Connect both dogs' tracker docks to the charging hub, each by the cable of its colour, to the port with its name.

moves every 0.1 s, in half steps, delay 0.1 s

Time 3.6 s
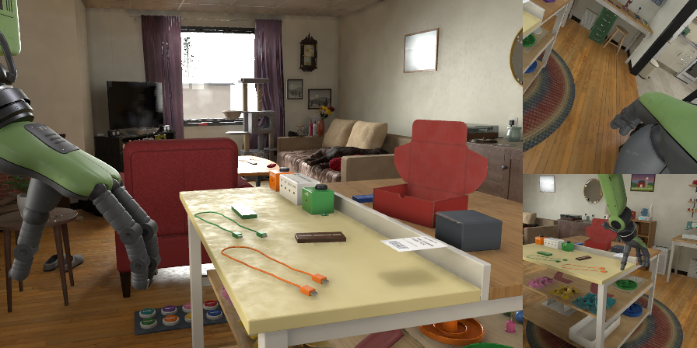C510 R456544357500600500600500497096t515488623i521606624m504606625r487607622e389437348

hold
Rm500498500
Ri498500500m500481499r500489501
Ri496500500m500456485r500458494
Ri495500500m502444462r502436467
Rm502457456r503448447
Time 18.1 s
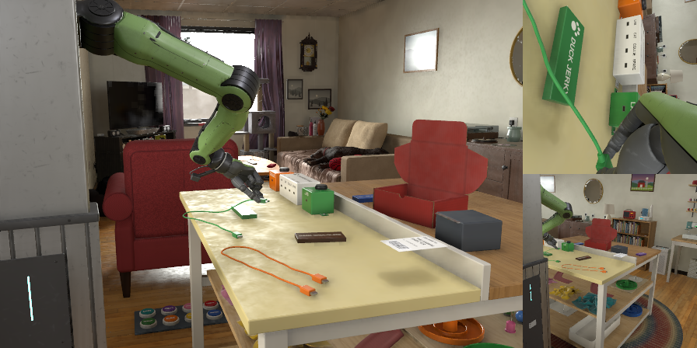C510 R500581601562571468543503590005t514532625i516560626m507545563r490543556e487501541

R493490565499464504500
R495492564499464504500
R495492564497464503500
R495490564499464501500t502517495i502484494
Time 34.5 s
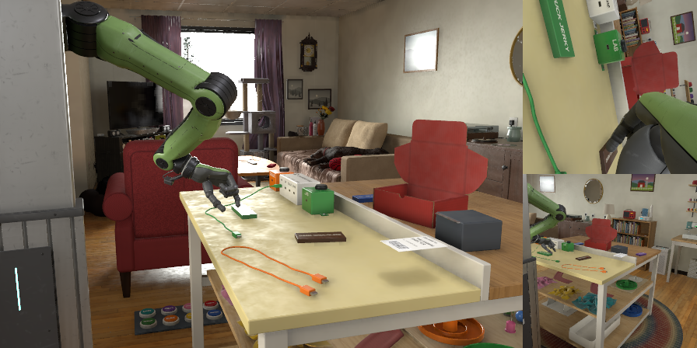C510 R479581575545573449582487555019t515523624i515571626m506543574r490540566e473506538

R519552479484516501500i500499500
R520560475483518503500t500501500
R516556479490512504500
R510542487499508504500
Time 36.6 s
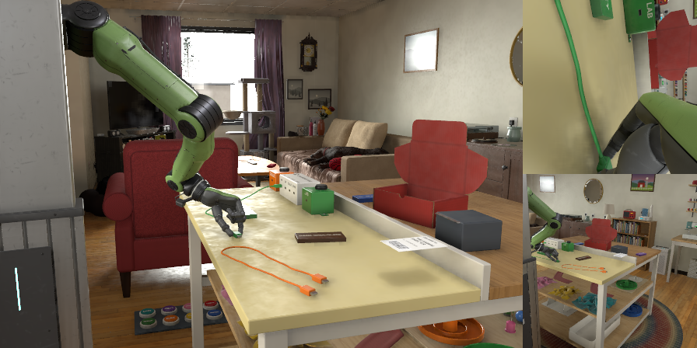C510 R483598570534570437590496544005t514531625i516560626m506543573r490540565e464518535

Rt504529488m500500497r500500497
R500496500i504471486m500500497r500500497
R500486500501498499500t503521492i504478491m500500497
R497468500503496494500t503514496i503486495m500500497r500500497
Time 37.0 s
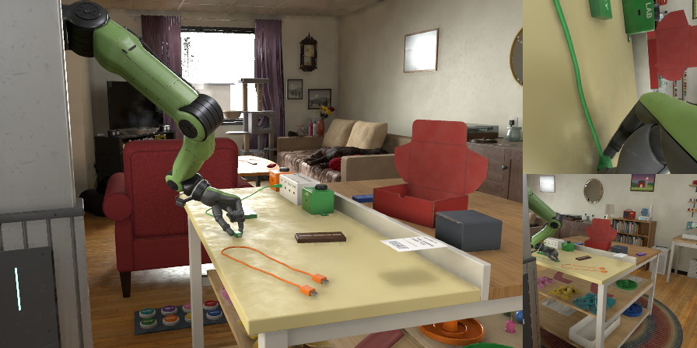C510 R483598570534570437590496544004t514533624i516559626m506543569r490540561e464518535

R497454500502494493500m500500497r500501497
R497446506502488493500m500500497
R498448516500482494500m500500497r500501497
R498462532499476501500
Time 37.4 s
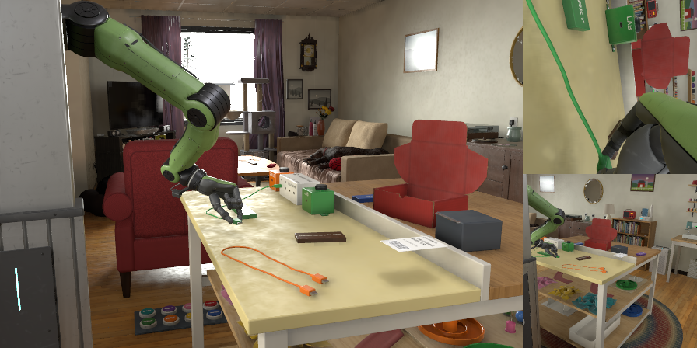C510 R483588571542569441586491551005t514532625i517559626m507543566r490541558e469512535

R496480548496472507500i501486495m500501498r500501498
R495490558494470508500
R495492561496468510500r500502499
R495492561496466510500m500501499
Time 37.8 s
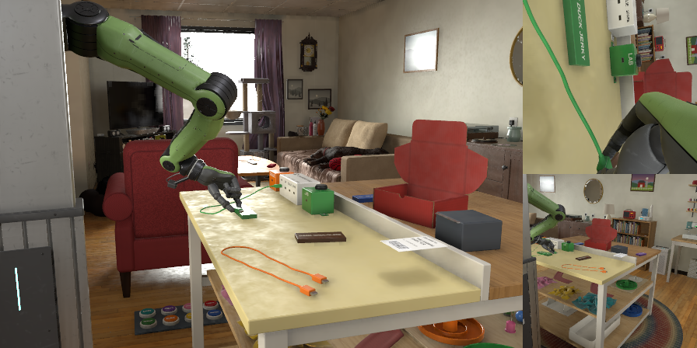C510 R483583582550570449574496568005t514532625i516559626m507544564r490542556e473506540

R495494561494466508500
R492494561494466508500
R492492561496466507500
R493492559496466507500
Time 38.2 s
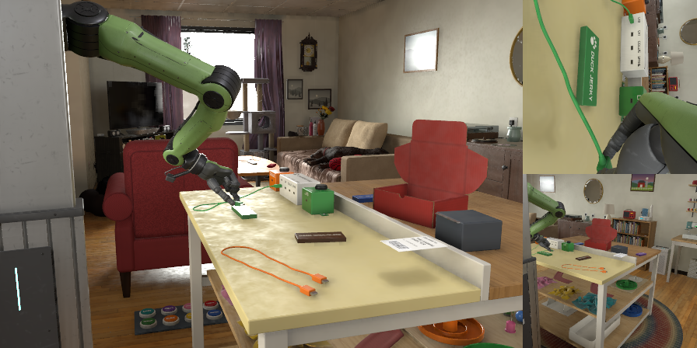C510 R482582596558571460554504584006t514532625i516559626m507545563r490544555e476501546

R492494558494466506500
R492494558496466504500
R492492558496468504500
R490492556496468504500
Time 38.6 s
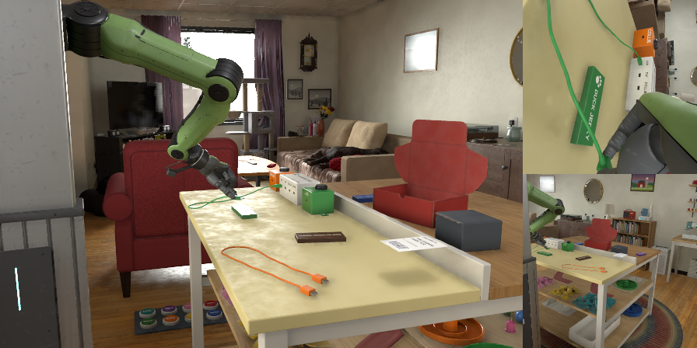C510 R480581609563572473531509595006t514532625i516559626m507545563r490544555e477497552

R490492556497466503500
R490492556497466503500
R490494556497466503500
R489492558497466503500
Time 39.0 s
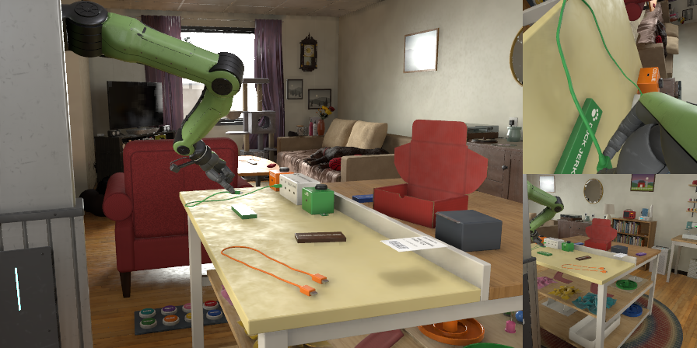C510 R478579622567573487506512599006t514532625i516559626m507545563r490544555e478493558

R488492556497466503500
R489492555497466500500
R489492555497464500500
R488494554499464501500
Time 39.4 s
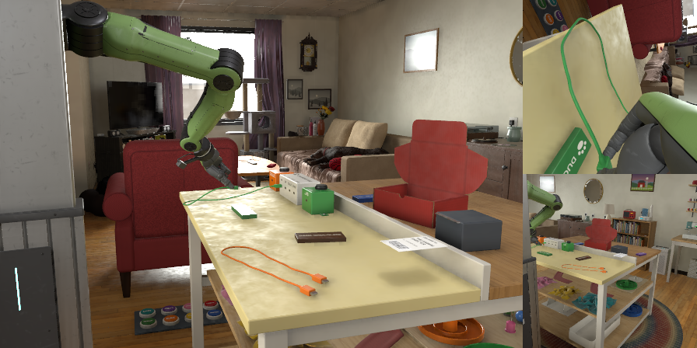C510 R476578634568573502481515597006t514532625i516559626m507545563r490544555e479490562

R486494552500464500500
R486494552501464499500t503518494i503483494
R488494551504464499500t503521493i503481493
R488494551504464499500t503524492i503478491
